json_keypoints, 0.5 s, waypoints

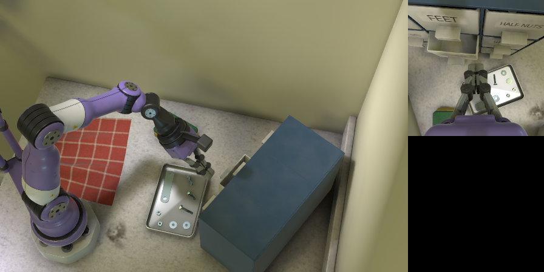R 318 -99 1046, 27 -55 -79, -90 -44 0, 0. Camera 40 -595 2280, 23 41 -88, 85 -52 -2
{"arm": {"points": [285.3, -33.3, 1140.8, 326.5, -95.0, 1046.0, 308.6, -103.9, 1046.1]}}

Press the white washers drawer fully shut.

{"arm": {"points": [323.9, -13.9, 1102.7, 368.7, -82.5, 1014.5, 350.7, -91.4, 1014.6]}}
